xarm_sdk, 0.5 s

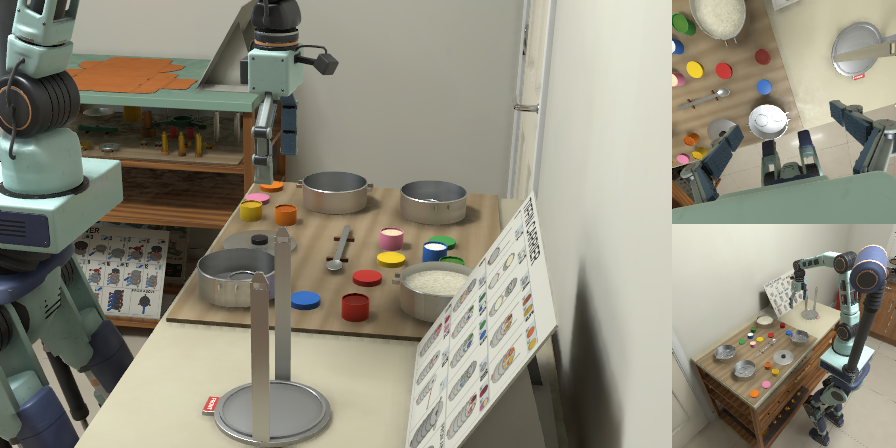R 463 -92 1110, 0 0 -100, 0 -100 0, 138. Base. Camera 810 -1427 1552, -18 92 -36, 98 19 2
arm.set_servo_cartesian([462.5, -92.0, 1109.7, 179.9, 0.0, 0.0])
arm.set_gripper_position(850)
base.move(0.0, 0.0, 0.0)

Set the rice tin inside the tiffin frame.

arm.set_servo_cartesian([462.6, -92.1, 1109.7, 180.0, 0.0, 0.0])
base.move(3.7, -1.6, 2.0)
